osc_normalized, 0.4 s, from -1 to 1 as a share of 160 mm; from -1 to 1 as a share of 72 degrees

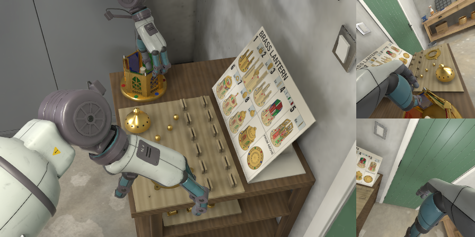R 491 -488 428, 0 -1 -100, 90 -44 0, 119, tips 21 -14 152, 30 130 154, 6 130 155. L 665 166 131, 0 -8 -100, -39 92 -7, 22, tips 22 -37 153, 30 -79 154, 6 -80 155. Base. Camera 382 -878 1109, 22 62 -75, 95 -32 2

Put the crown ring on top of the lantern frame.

[0.000, 0.000, 0.000, 0.000, 0.000, 0.000, -1.00, 0.000, 0.000, 0.000, 0.000, 0.000, 0.000, 0.000, 0.000, 0.000, 0.001, 0.000, 0.144, 0.000, 0.000, 0.000, 0.63, 0.000, 0.000, 0.000, 0.000, 0.000, 0.000, 0.000, 0.000, 0.000, 0.000, 0.000, 0.000]
